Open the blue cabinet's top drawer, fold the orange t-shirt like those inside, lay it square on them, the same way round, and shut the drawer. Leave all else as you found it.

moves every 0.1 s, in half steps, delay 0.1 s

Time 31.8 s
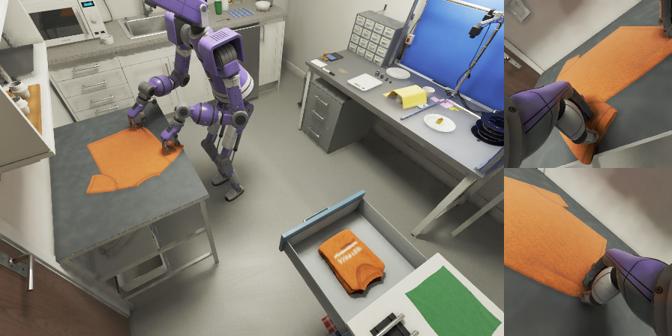C549 R336743547497600498421496439011t515533625i521559626m504559626r487558622e388712630 L391743503498600498579502561025t515481625i521440626m504442625r488438622e483714529

R495504498t500505499i500493499m500493499r500494500 L493504494i500505500m500505500r500505500
R497504497t500506500i500492499m500493499r500494500 L493504494i500505500m500505500r500505500
Ri500493498m500494499r500494500 L494504496i500506500m500505500r500505500
Rm500494499 L494504496t500496499i500506499m500505500r500505500
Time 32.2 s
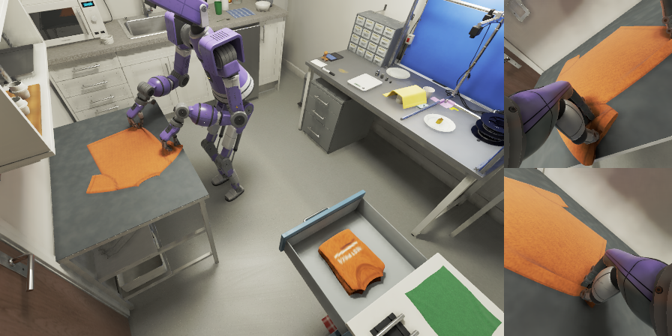C549 R335743547497600498421496439002t515536625i522552626m504552626r487550622e387712629 L389743503498600498579502561019t515482625i521447626m504448625r488445622e482714528

Rt500511497i499494498m500497499 Li500506499m500505500r500506500
R498504501t502527489i498485494m501493496 Lt501484497i500505498m500502498r500506500
Rt505540479i497477489m501489493 Lt503469492i499511495m500505496
Rt506543475i496475487m501487492 Lt505459484i498518490m501508494
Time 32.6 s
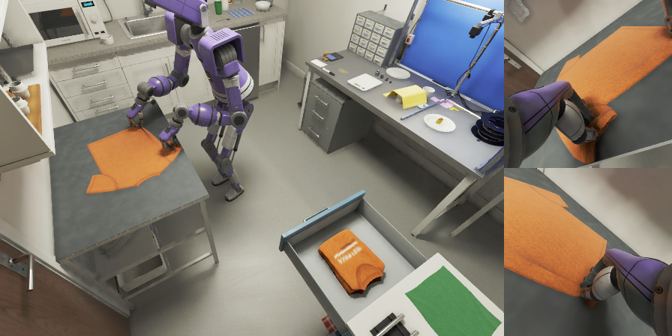C549 R335743547497600498421497439000t515538625i523550626m504551626r487547622e387712629 L389743502498600498579503561004t515473624i521454624m504453624r487452622e482714528

Rt506542476m502487493 Lt505463483i497519490m501509495
Lm501510495
Lt505464482i497522488m500511495
Ri496475487 Lt505463481i497523487
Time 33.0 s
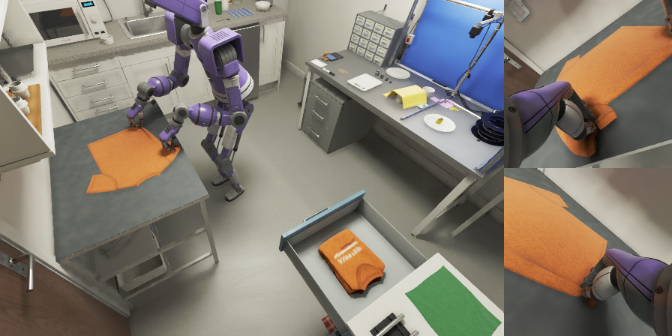C549 R335743547497600498421497439000t514539625i522551626m503550625r487547622e387712629 L389744502498600498579503561000t516466623i521453625m504454623r488453622e482714528

Rt507542476 Lt505462481
hold
Ri496475487
R498500501 L500498500
R498496501 L499490498
R498490501 L497478497
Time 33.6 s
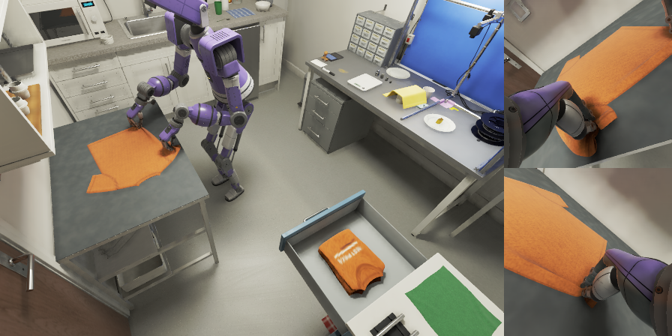C549 R335743547497600498421497439000t514539625i522550626m503550625r487547622e387712629 L389743502498600498579503561000t516465623i521453625m504455624r488453622e482714528

R497486499 L495470498
R497484499 L491464495
R497482497 L487460490
R494482496 L484460487t504462481
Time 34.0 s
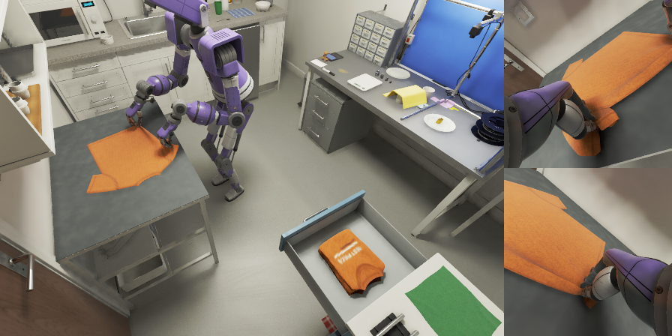C549 R335740546497600498421497439000t514539625i522550626m503550625r487547622e386712628 L387736501498600498579503561000t516465623i521453625m504456624r488453622e479714526

R493482494 L481462486
R491482495 L475464482
R491484493 L472468479
R491486493 L469472478e461492473
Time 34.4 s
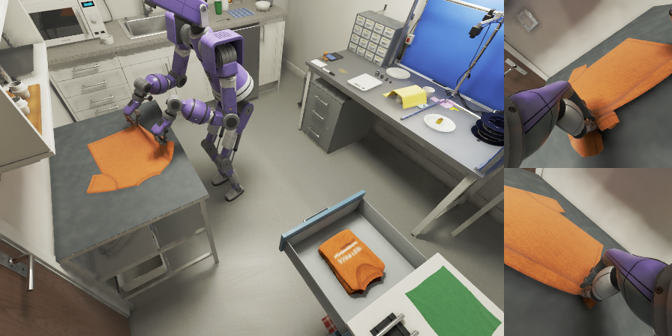C549 R333736545497600498421497439000t514539625i522550626m503550625r487547622e384711626 L383728498498600498579503561000t516464624i521452625m504455624r488453622e471714523

R490488491 L469476476
R490490491 L471480475
R491494493 L472484479
R492496497 L478490483
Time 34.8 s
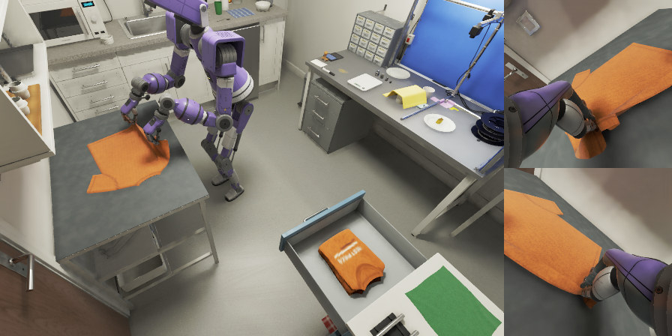C549 R331734543497600498421497439000t514539625i522550626m503550625r487547622e382711624 L376723492498600498579503561000t516464624i521452625m504455624r488453622e463712517

R497498499 L490496491
hold
hold
hold
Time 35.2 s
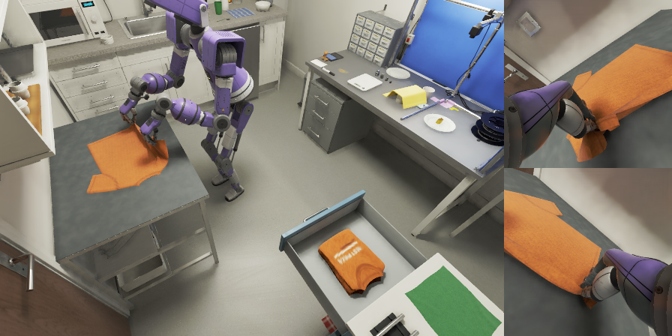C549 R330733543497600498421497439000t514539625i522550626m503550625r487547622e381710623 L374722491498600498579503561000t516464624i521452625m504455624r488453622e460711516

hold
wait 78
R494498496504500494500 L485498491504504494500
R487494490508500488500 L473496481508508488500
R481492486511500485500 L463498472511510485500
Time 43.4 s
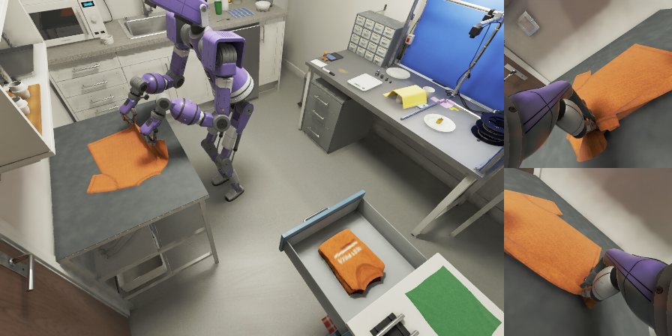C549 R330733543499600499421499439000t514539625i522550626m503550625r487547622e380710622 L374722490499600499580501560000t516464624i521452625m504455624r488453622e458711515

R481496486514500481500 L457502468512512482500e442464452
R481498486514500481500 L454504467513514480500e442454441
R481500484514500481500 L455508464513514480500e442452452
R479504485514500481500 L455516464511516480500
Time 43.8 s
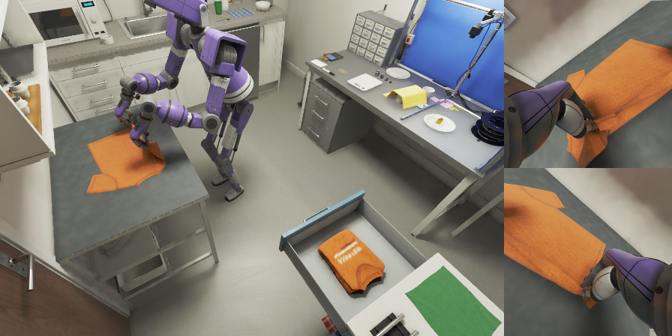C549 R327732540512599509421515440000t514539625i522550626m503550625r487547622e373707613 L365722484513599508584485552000t516464624i521452625m504455624r488453622e445703505

R481506484514500481500 L455522469510516481500e442450469
R482510488514500481500 L456528470510516483500e447444470
R484512487513498484500e466468469 L459534467510516481500e440442479
R484516487511498485500e467468477 L464536474507514484500
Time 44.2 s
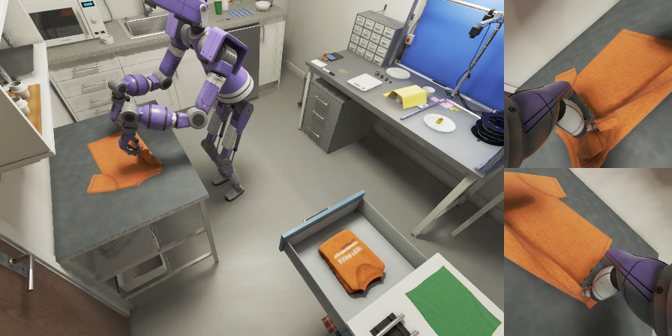C549 R323734537526595520425533442000t514539625i522550626m503550625r487547622e367701603 L356727477530594514586467540000t516464624i521452625m504455624r488453622e432692498

R484518492511500485500e471468475 L467538477507512484500
R488514492508502488500e478472477 L473534481505512485500
R493516494507500491500e482478483 L479532485502510488500
R497514497504500494500e488486492 L487526490500506496500
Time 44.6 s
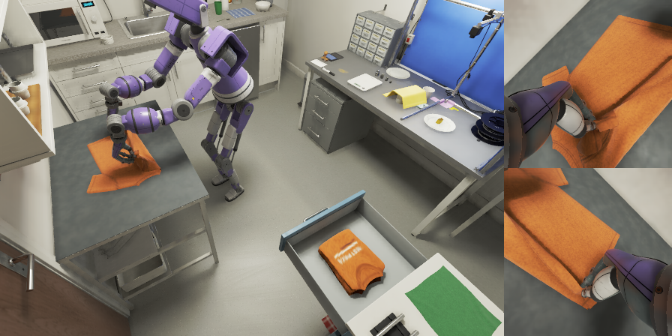C549 R320737535536589527429545445000t514540625i522551626m503550625r487547622e360694597 L349734472543589516584454529000t516463624i521452625m504455624r488453622e418678498

R497508499e492492501 L493518494
R498504501
L500504500
hold
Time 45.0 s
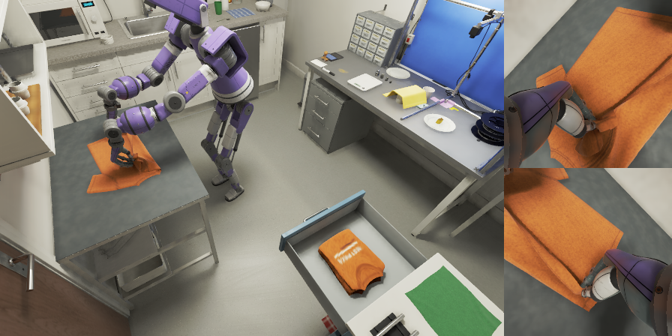C549 R320739535538588529431548446000t514540625i522551626m503550625r487547622e358692597 L348738470546588515584452526000t516463624i521452625m504455624r488453622e412671500

hold
hold
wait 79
R503504501 L503504501
R503510501 L506508504
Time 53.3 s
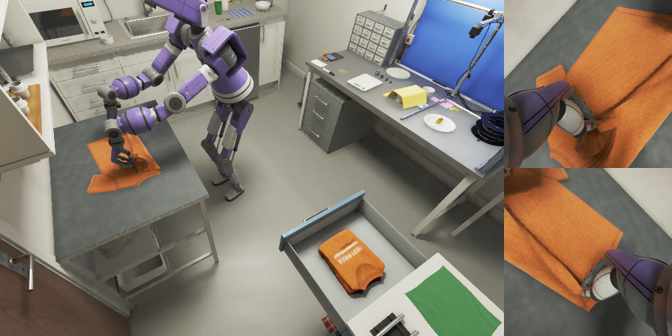C549 R320739535538588529431548446000t514540625i522551626m503550625r487547622e358692597 L348739470545588515584452527000t516463624i521452625m504455624r488453622e412672500

R503510503 L509512507
R503508503 L509510507
hold
L503502501
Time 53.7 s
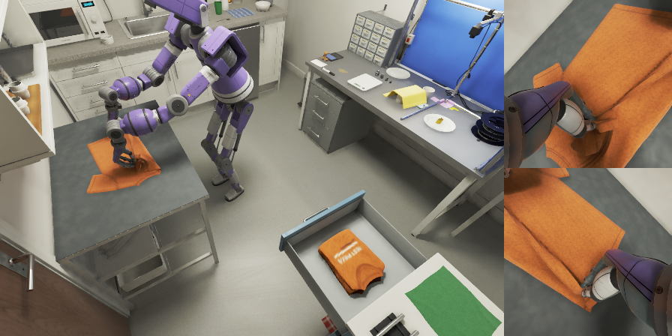C549 R320741535538588529431548446000t514540625i522551626m503550625r487547622e359693597 L349741472545588515584452527000t516463624i521452625m504455624r488453622e415676500

hold
hold
hold
hold
R500500500498500505500t507541477 L498500501499500503500t504465482
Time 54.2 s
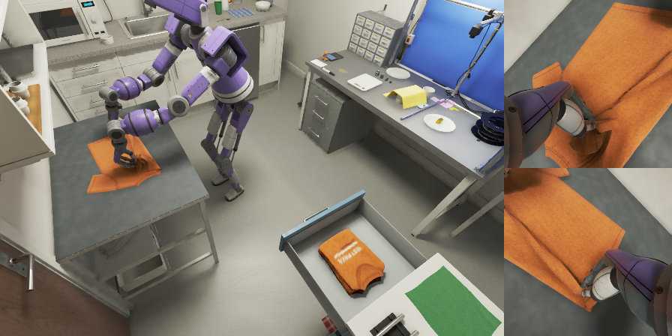C549 R320741536538588529431548446000t514540625i522551626m503550625r487547622e359693597 L350741472545588515584452527000t516463624i521452625m504455624r488453622e415677500

R500500500495500509500t505528486i498485493m502496497r500506500 L498498501497500508500t502476489i498512494m500500498r499493501
R497498499492500512500t502502497i499506499m501511500r499516501 L499498498495500515500t500499498i500490500m499482501r499483501
R495496498489500515500t502483500i501520500m501517500r499524500 L499498496495500519500t499518501i501475501m500471502r499475500
R497496497486500519500t503479500i503521499m500515499r500519500 L494498496494500522500t500522501i502475500m500474501r500481500
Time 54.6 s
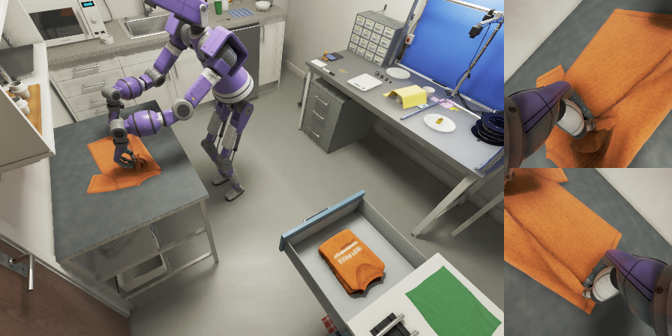C549 R320741535532592525427540444001t513540623i519555626m504557625r487558623e360695600 L349741472538592512587460528001t515462622i520446625m504445624r487442623e419681499

R494496496484500519500t501480501i502518499m500514500r501511499 L494496496493500525500i501481500r501491499
R494498496482500520500t500492500i500506500m500508500 L494498496493500525500t500507501i500493500r501494499
R494500496483500522500t500499500 L494500496493500525500
R496500495485500521500m500501500r500501500 L494500496493500525500t500499500
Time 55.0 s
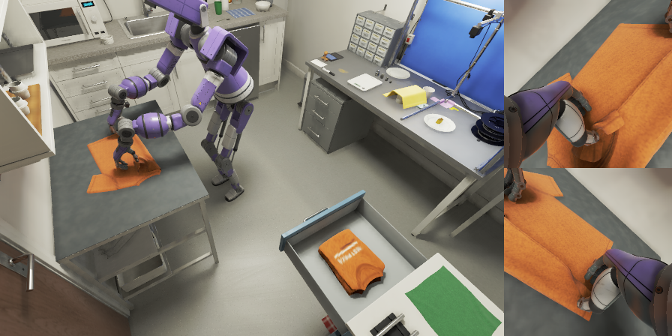C549 R318740534518598513423522440039t515519624i521574625m504573625r487573622e363699606 L347740470522597507593477529044t515483624i521424626m504425625r487426622e428689498

R494500496486500519500 L494500496492500523500i500501500
R493500494487500516500 L492500497493500520500
R493502494489500515500 L492502497495500519500
R493502494490500513500 L491500495496500517500
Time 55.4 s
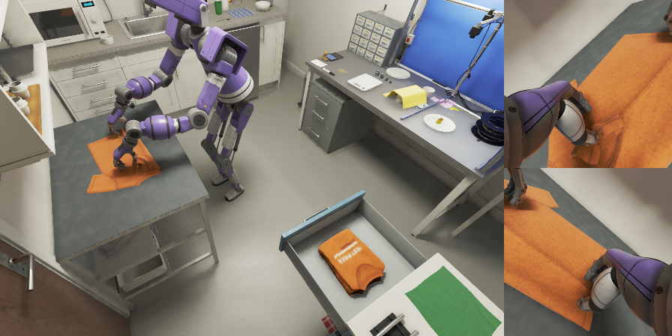C549 R316740532504600503421505439038t515520624i521573625m504573625r487574622e366702612 L345740469505600501595495530042t515482624i521424626m504424625r487424622e435695499

R494500496491500510500 L491500495496500512500
L495500498499500507500
R497500499499500503500
hold
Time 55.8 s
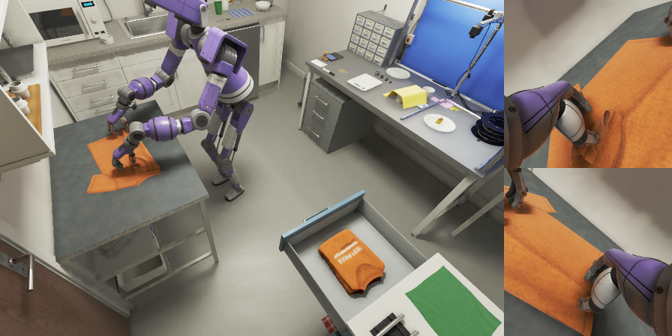C549 R315740531498600498421497439038t515520624i521573625m504573625r487574622e368704614 L343740469497600499595503530042t515482624i521424626m504424625r487424622e437697500

hold
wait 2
R499496498 L494500496498500505500
R497492497 L490500491497500508500
R494484496 L487500488496496510500
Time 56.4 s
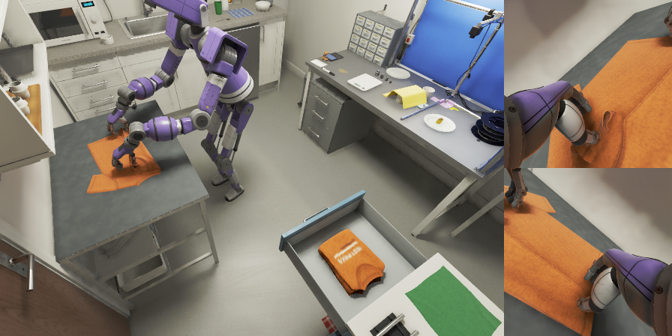C549 R315740531497600498421497439038t515520624i521573625m504573625r487574622e368704614 L342740468496600499595504530042t515482624i521424626m504424625r487424622e437697500

R493476494 L481498486496492512500
R491470493 L481498486496490512500
R487466490 L481498484496488510500
R484464487 L480500482496488510500
